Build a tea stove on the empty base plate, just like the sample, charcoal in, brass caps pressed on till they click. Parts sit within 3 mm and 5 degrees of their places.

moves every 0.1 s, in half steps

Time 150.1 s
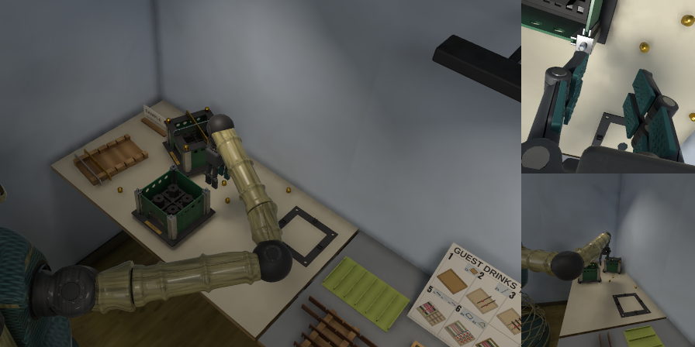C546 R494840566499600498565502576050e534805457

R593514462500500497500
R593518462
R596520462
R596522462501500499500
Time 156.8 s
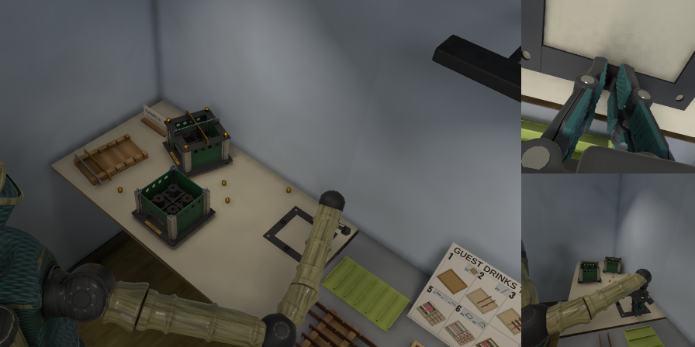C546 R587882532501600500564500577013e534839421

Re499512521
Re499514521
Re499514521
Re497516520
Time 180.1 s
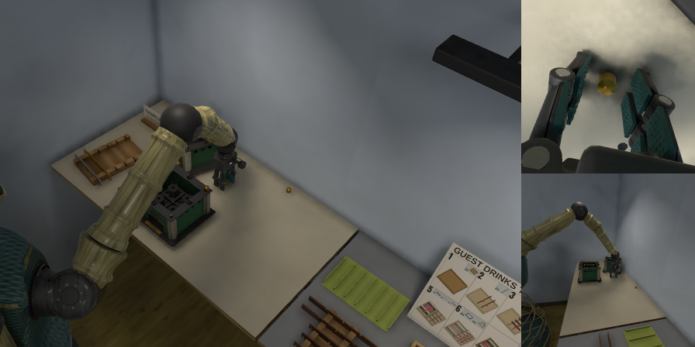C546 R496884604501600500564500576045e467742523

R499498499500500500460
R499498499500500500471
hold
hold
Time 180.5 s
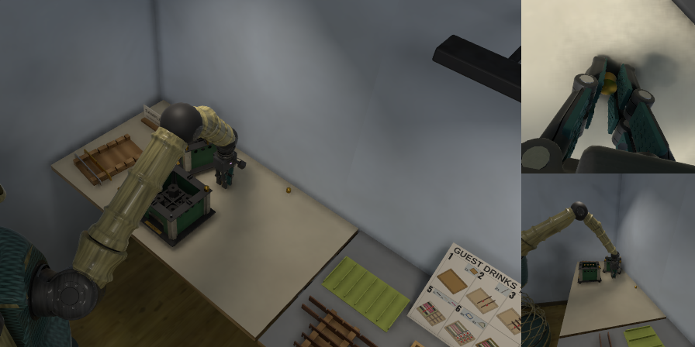C546 R496884604500600500564500576014e467742523

hold
hold
R500468500
R496438499
R477414495
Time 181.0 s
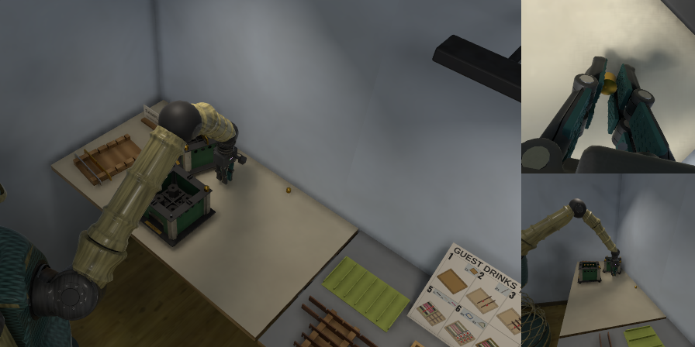C546 R495875604500600500565499576014e467738520

R459410488
R443414484
R432422481
R423430478e444440468
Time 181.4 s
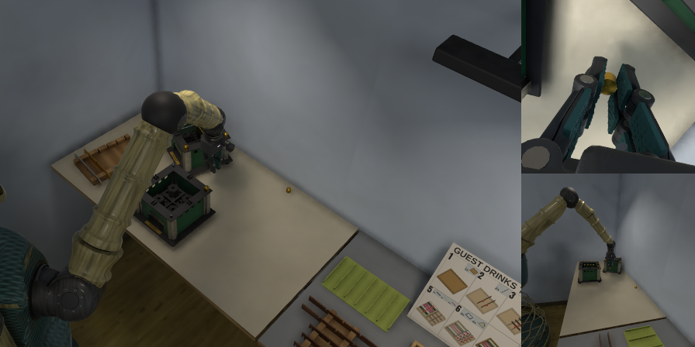C546 R483857600501600501565499576014e458724512

R420434476e443444467
R418438476e446448464
R415440476e446452464
R412446476e443454467
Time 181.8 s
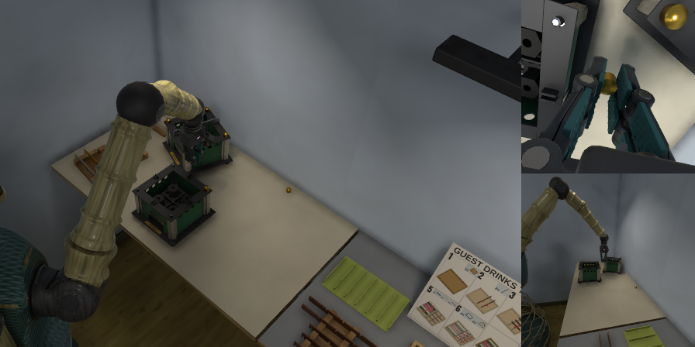C546 R465844595501600501565499576014e445712503

R411456477
R423486479
R442516482
R470518493
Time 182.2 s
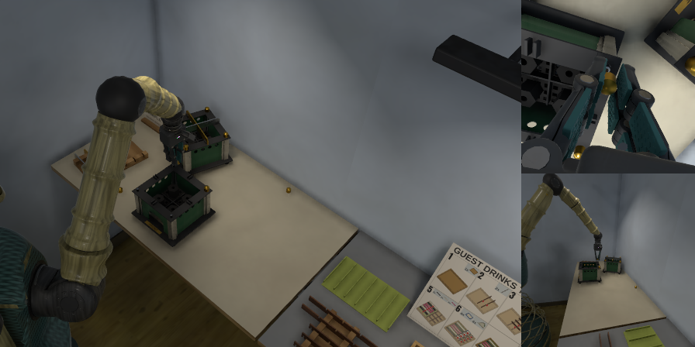C546 R450842590501600500565499576014e435706500

R490506499
hold
hold
R500504500
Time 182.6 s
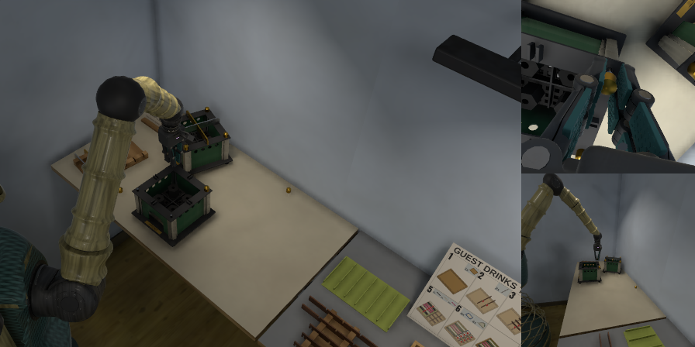C546 R449842590501600500565499576014e435706500

R500510500
R500510500
R499510499
R499512499
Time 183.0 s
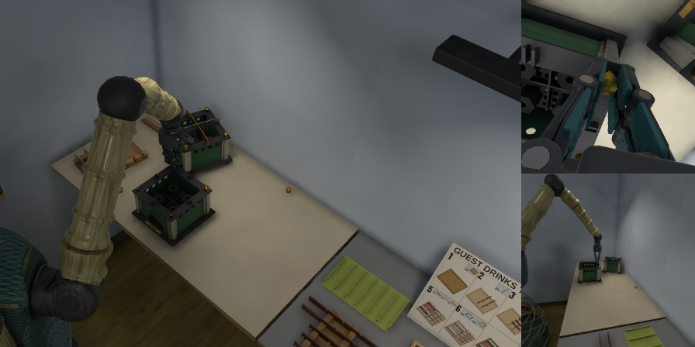C546 R449845590501600500565500576014e435707501

R500512500
R500512500
R499514499
R499516499
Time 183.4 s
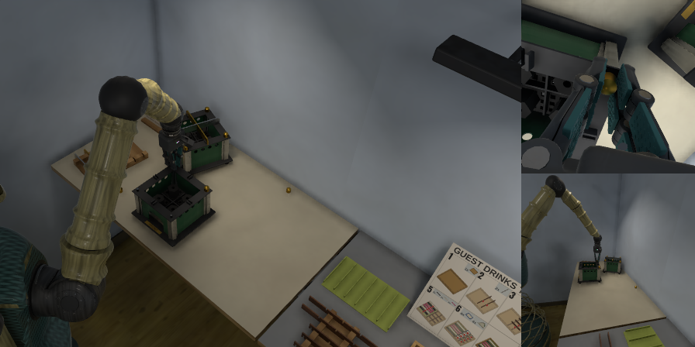C546 R449848590501600500565499576014e436708503

R500514500
R501518499
R501520499
R500518497
R500516497
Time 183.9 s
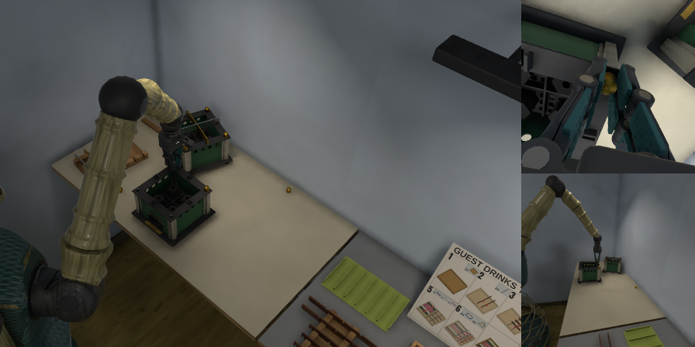C546 R449848590501600501565499576014e436708503

R500506497497500500500
R500494497
R500492497
R499492499
